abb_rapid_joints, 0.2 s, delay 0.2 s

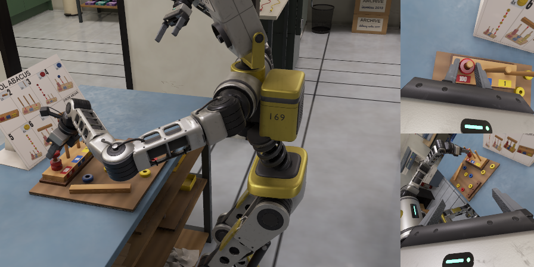R joints 80 75 -44 96 -47 88 -12, 408 -278 357, 20 79 -58, 77 -49 -40, 110. L joints 73 40 -70 87 -128 70 43, 624 212 110, 59 -3 -81, -6 -100 0, 35. Torso joints 376. Base. Camera -242 1321 885, 28 -83 -48, -95 -30 -3
T_ROB_R: MoveAbsJ [79.6,74.8,-43.6,96.3,-47.1,88.3,-11.8], vmax, fine, tool0;
T_ROB_R: g_MoveTo 110.0;
T_ROB_L: MoveAbsJ [72.5,40.5,-69.9,87.1,-127.6,70.1,42.6], vmax, fine, tool0;
T_ROB_L: g_MoveTo 34.9;
Set_torso [376.3];
Set_base [0.0,0.0,0.0];

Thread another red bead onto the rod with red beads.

T_ROB_L: MoveAbsJ [70.8,40.4,-70.4,86.6,-129.0,68.1,43.1], vmax, fine, tool0;
T_ROB_L: g_MoveTo 0.1;
